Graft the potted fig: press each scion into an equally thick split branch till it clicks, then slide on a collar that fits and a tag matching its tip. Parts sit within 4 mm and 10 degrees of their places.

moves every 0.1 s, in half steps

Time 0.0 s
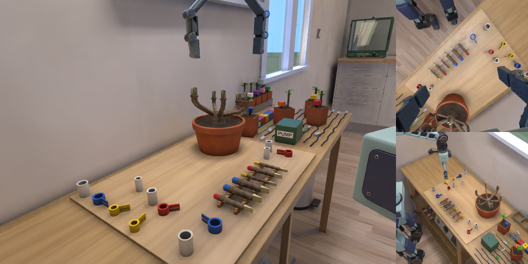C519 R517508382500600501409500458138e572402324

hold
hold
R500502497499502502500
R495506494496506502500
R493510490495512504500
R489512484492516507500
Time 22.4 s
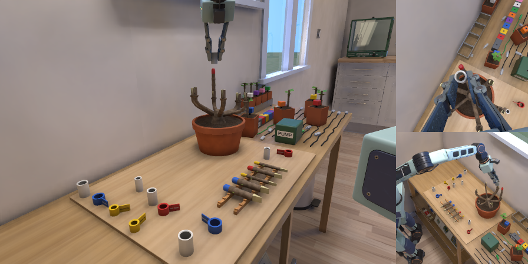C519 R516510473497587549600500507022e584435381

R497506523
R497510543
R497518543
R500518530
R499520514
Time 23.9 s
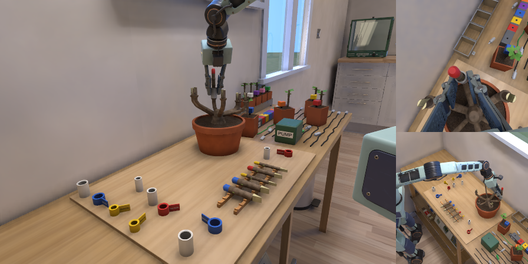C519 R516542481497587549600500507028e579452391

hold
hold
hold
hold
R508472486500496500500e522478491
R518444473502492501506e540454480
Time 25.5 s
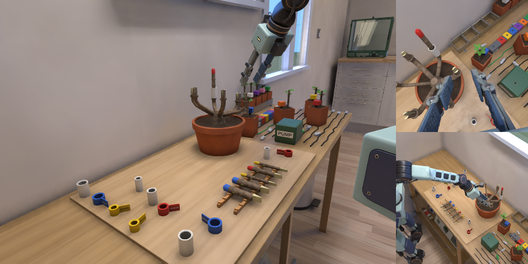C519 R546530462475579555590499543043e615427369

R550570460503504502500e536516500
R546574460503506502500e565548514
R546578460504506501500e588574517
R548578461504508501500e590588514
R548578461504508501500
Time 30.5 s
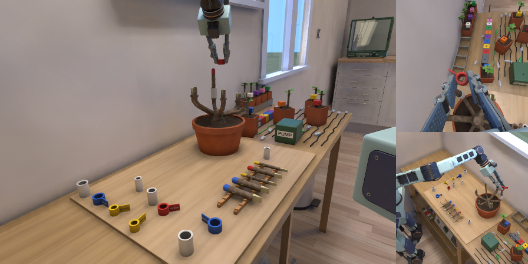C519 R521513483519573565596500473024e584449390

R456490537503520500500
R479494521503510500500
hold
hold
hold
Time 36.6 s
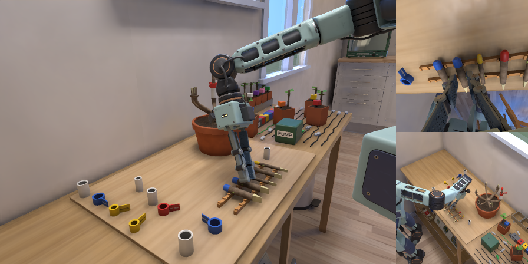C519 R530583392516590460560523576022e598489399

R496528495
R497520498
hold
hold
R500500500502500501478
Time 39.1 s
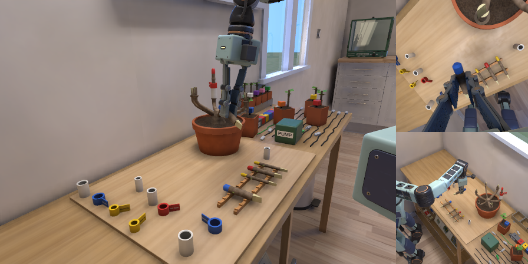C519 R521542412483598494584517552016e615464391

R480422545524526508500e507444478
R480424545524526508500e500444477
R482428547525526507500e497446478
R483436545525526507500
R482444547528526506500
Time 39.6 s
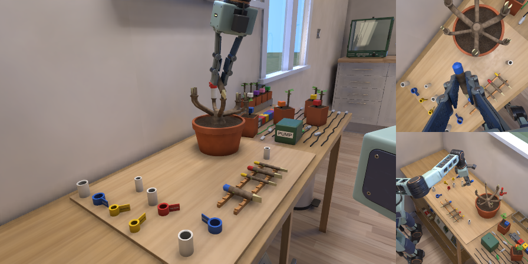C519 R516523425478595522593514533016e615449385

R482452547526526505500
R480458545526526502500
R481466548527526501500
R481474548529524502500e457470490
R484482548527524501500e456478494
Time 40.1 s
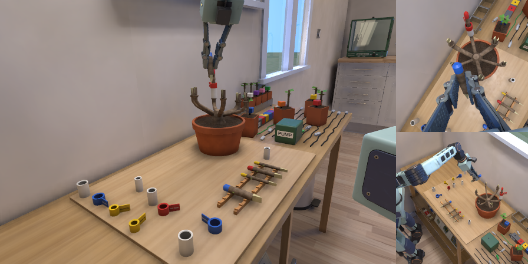C519 R511513437485586549599510513016e606438381

R485488546528526499500e446482499
R484494548528526496500
R482502547528524496500
R484508548528524496500
R484510548529524495500
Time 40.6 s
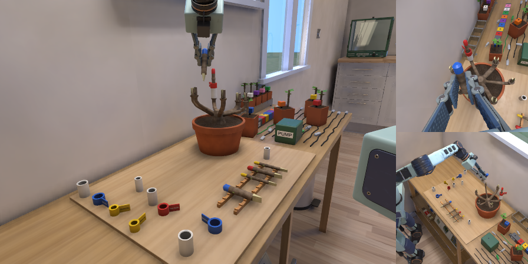C519 R506513450501570571599506492016e589436382

R482510547526524492500
R482512547526524492500
R482512547527524491500
R483512545526524489500
R483512545525524487500
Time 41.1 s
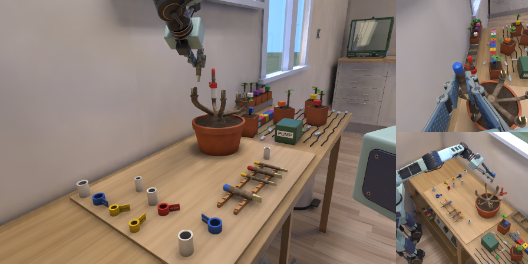C519 R502515462522553582596503472016e566446385

R486512545525522487500
R488512536521518489500
R491508526514514491500
R496506515
hold
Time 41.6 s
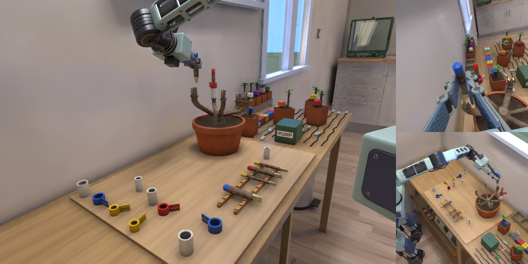C519 R499518470539537585591500458016e549459385

R503500500500500500500
hold
R497502500
R488510506
R478520509
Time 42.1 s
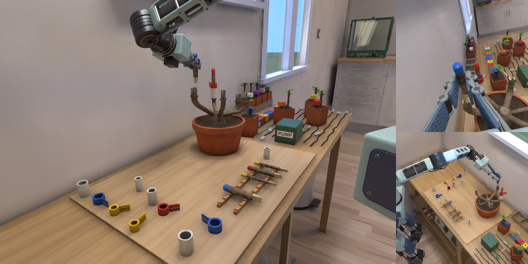C519 R498518471539537584591500458016e548460385

R482528507
R492528504
R499528502
R500528500
R500530500
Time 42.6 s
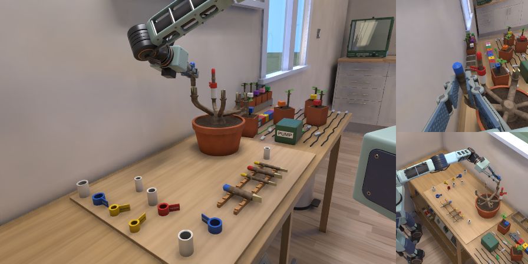C519 R495527472539537584591500458016e544466385

R500528500
R500526500
R500536500
R500536500
R500536503
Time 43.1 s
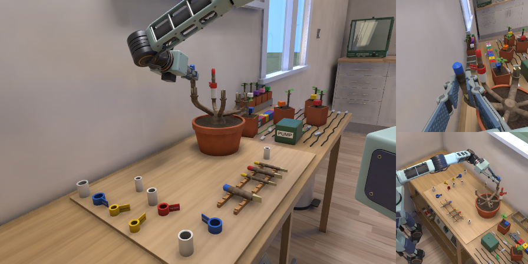C519 R495528471539534585591501458016e543468385

hold
hold
R502514501e512502507
R502496501
R502492501
hold
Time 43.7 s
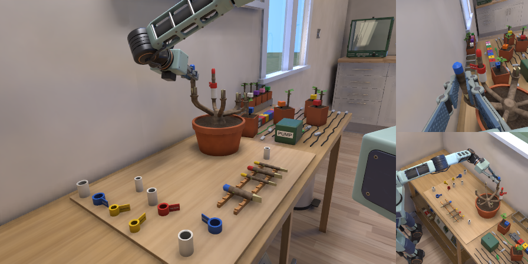C519 R495528472539537585591500458016e544468385

hold
R502492501500500500515
hold
hold
hold
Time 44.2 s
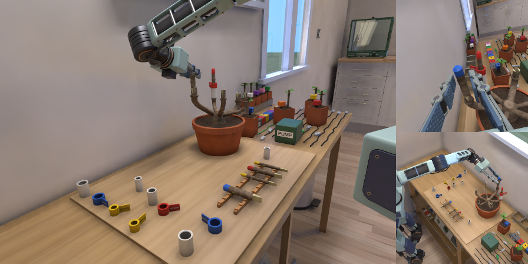C519 R496526472539536585591501458031e545467385

hold
hold
R485490473497496500514
R469482449496492502500
R457490434493486502500
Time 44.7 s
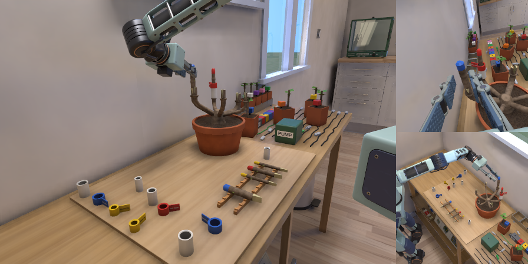C519 R491524465535539585592501462031e545464384

R450516434489480504500
R445534438485476503500
R443542436484472505500
R440546434482470504500
R441548435483468502500
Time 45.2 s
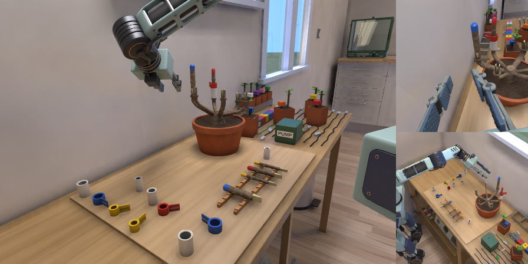C519 R476534447512551585599500486045e546460384

R439548435482468501500
R440548434482470501500
R440548434482470501500e501514506
R440548434483468499500e498518506
R441546435482468497500e495518504
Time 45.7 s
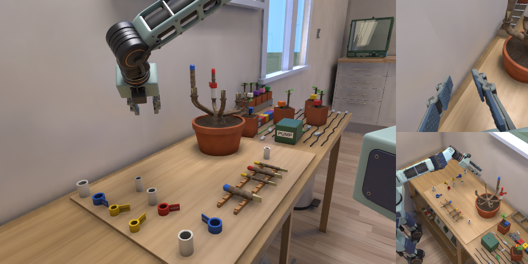C519 R460547429489564576599500515045e546462384

R441546432482470497500
R441546432482470497500
R443546433481468495500
R441546435482468494500
R441546435485470493500
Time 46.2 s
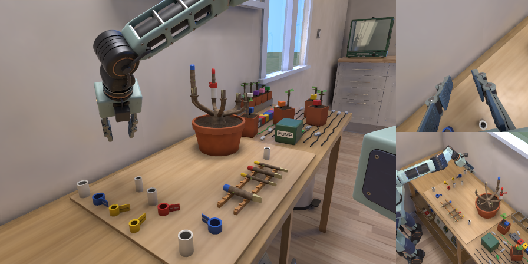C519 R444559411473576559590499543045e541468384

R439548431485468493500
R443546433485468493500
R444544435484470491500e471540488
R444544435486470489500e465546483
R453538446489474492500
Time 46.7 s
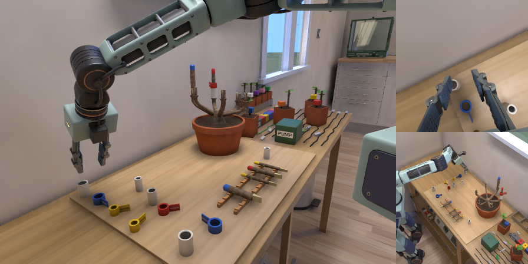C519 R428572393467586539575499566045e533478380

R466528459494482495500
R481514478496490499500
hold
hold
R502498501500500500500
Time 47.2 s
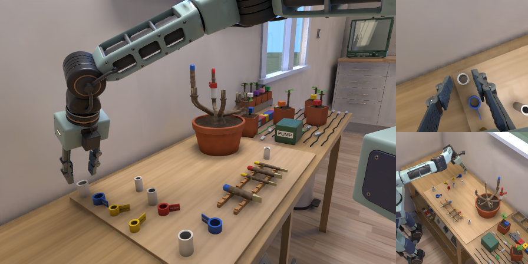C519 R425575389465587535571500571045e530481378

hold
R500502500
R500518500
R501534498
R500540500
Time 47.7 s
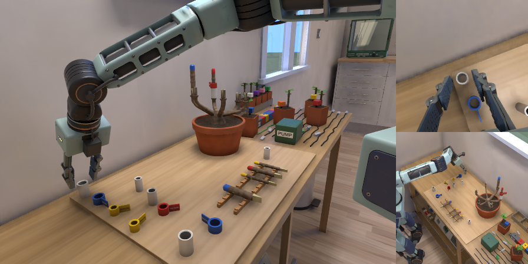C519 R425579389466587535571500571045e529483377

R500536500
R500530500
R500520500
R500512500
hold
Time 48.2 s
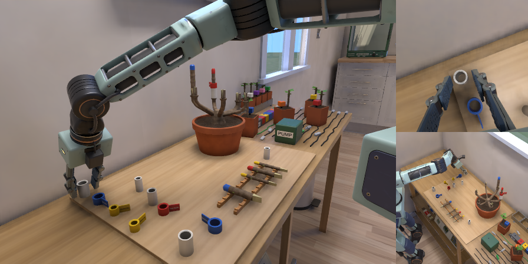C519 R425585389466587535571500571045e528487377

hold
R501498498500500500479
hold
R500500500
hold
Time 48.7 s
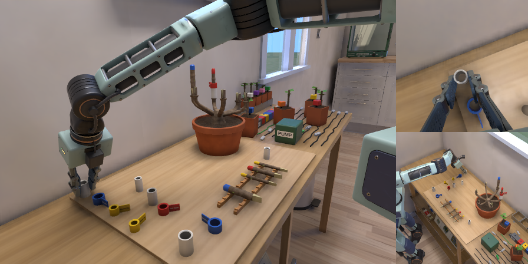C519 R425585389465587535571500571026e528487377

hold
hold
R508470509
R518440519500502500500
R536426538500504500500
R550434550500506500500
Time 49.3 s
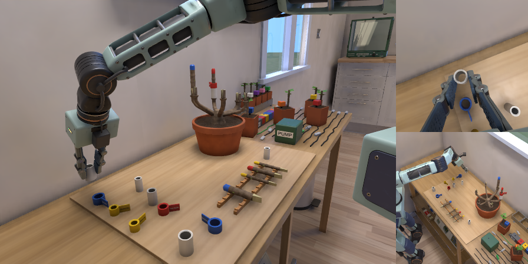C519 R430573395466587536572500569026e533480380

R559436561500508500500e563454536
R563436563498508499500e567458534
R564438564498506499500e567456528
R563438563500506500500e566456523
R563438563500508500500e562460517
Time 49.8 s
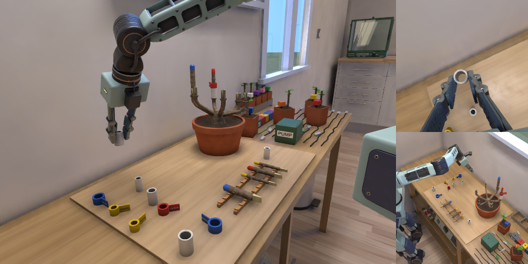C519 R447556412468587538576500565026e551467389

R563438563501508498500e560462513
R563440563501508498500
R563438563498508499500
R561438565498508499500
R563438563500506500500
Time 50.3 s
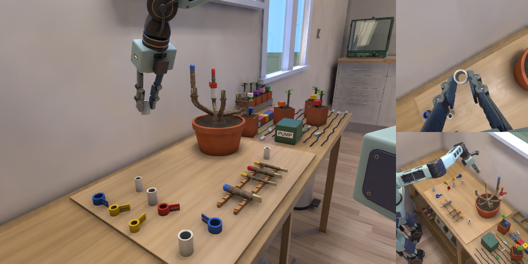C519 R464539429471587539581500559026e567457391

R563438563500506500500
R563436563501508498500e551478499
R563438563501508498500
R563440563500508500500
R563438563500508500500
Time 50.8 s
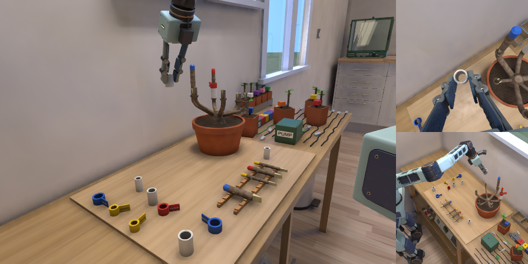C519 R480524444473587541584500554026e582450390

R563438563500508500500
R561436565500508500500
R561440562500506500500e528494496
R550450550501506498500e522498497
R536464538e512496497
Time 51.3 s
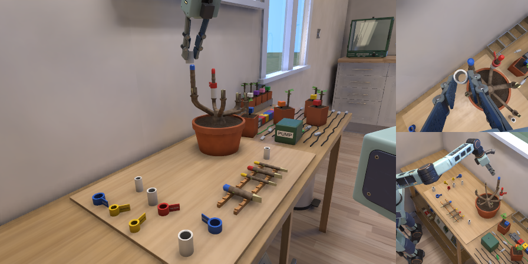C519 R497507461476587543587500548026e590447389

R518480519
R507494508
hold
hold
R498504519
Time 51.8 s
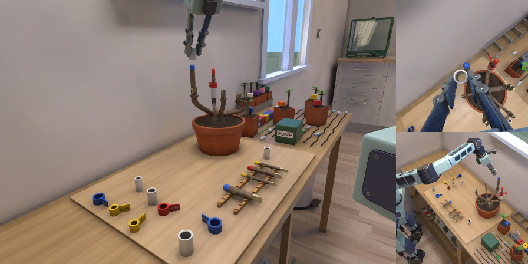C519 R499505463477587543588499548026e591447389

R496508538
R496514545500502500500
R496514538
R496514522502500501500
R498520509
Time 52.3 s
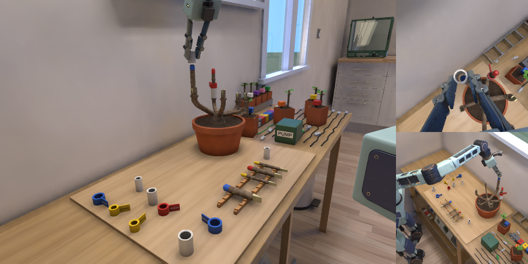C519 R498509472477587543588500548026e586452391

R502526501
R500532500
R500546500
R500560500
R502566501
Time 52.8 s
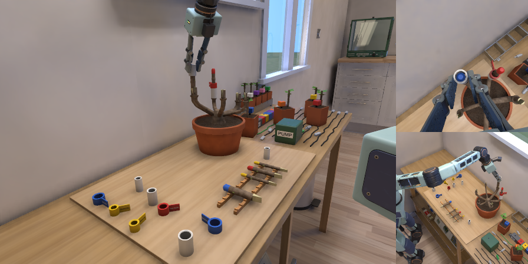C519 R498521472477587544588500548026e587456393

R500566500
R500562500
R498558499e503530510
R500546500
R501532498500500500514
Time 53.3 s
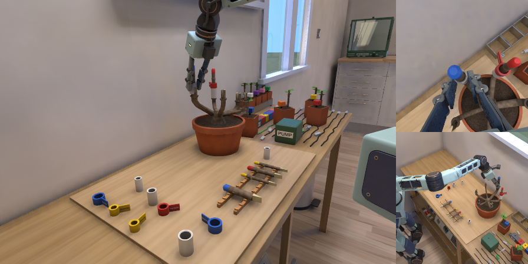C519 R498536472477587544588499548026e588463395

R501514498
hold
hold
hold
hold
R503468487
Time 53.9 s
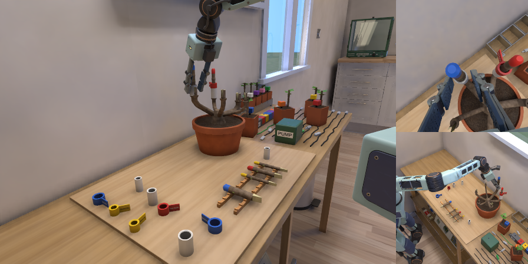C519 R498537472477587544588499548040e588463396

R502438471500500500506
R486436449
R465462433
R449494426498498499500
R444518425498494499500e477494497
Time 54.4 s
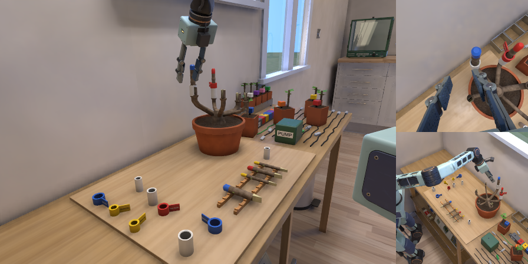C519 R492526458477587544588499548046e587453392

R444538425500492500500e475506503
R446548426499492502500
R445550423499492502500
R445552423498492499500
R445552423498490499500
